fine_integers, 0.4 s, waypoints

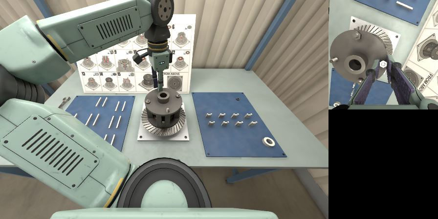R 613 22 166, 0 0 -100, 95 31 0, 16. Base. Head 0 50. Camera 233 0 459, 64 0 -77, 0 -100 0
61261,2150,16649,-18388,-25472,-58,1634,0,0,0,8,8731

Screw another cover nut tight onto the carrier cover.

61261,2150,16549,-26206,-17347,-81,983,5,-2,0,5,8730
